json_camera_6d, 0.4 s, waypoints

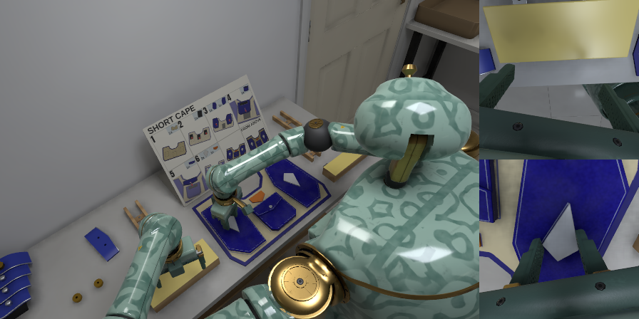R -30 193 1072, 8 67 73, -46 68 -57, 43. L -153 297 873, 8 68 73, 92 -34 21, 110. Base. Camera 1746, -8 -67 -74
{"right": {"position": [-0.030, 0.193, 1.072], "rotation": [0.882, 0.294, -0.368, -0.464, 0.678, -0.570], "gripper": 0.043}, "left": {"position": [-0.153, 0.297, 0.873], "rotation": [-0.389, -0.653, 0.649, 0.917, -0.338, 0.210], "gripper": 0.110}, "base": [0.000, 0.000, 0.000]}

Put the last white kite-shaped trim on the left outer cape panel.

{"right": {"position": [-0.029, 0.195, 1.074], "rotation": [0.878, 0.302, -0.370, -0.471, 0.681, -0.561], "gripper": 0.068}, "left": {"position": [-0.153, 0.297, 0.873], "rotation": [-0.389, -0.653, 0.649, 0.917, -0.338, 0.211], "gripper": 0.110}, "base": [0.000, 0.000, 0.000]}
